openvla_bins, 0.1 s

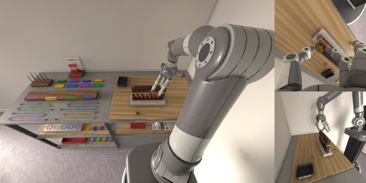R 208 -50 783, 0 65 76, -73 52 -45, 33, tips 0 -30 176, 30 108 169, 0 26 178, -30 111 168. Base. Camera 773, 0 -65 -76

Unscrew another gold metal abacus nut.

128 128 128 128 153 157 57 128 128 128 128 131 125 128 128 128 128 131 126 128 128 128
